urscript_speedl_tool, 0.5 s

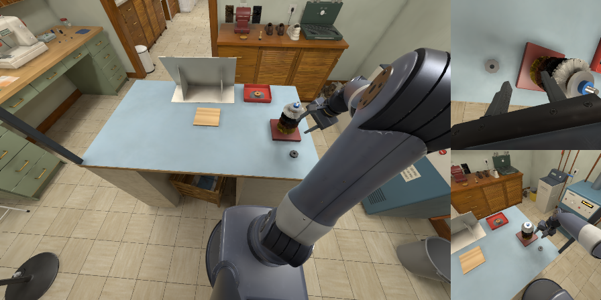R 343 486 459, -23 93 27, -46 -35 81, 54. Base. Head 4 56. Camera 1492, 0 83 56, 100 0 0

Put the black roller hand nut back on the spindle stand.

speedl(in_tool([0.029, -0.067, 0.039, 0.37, 0.19, -1.46]), a=5)
rq_move(131)
set_base([0.000, 0.000, 0.000])
set_head([0.00, 0.00])
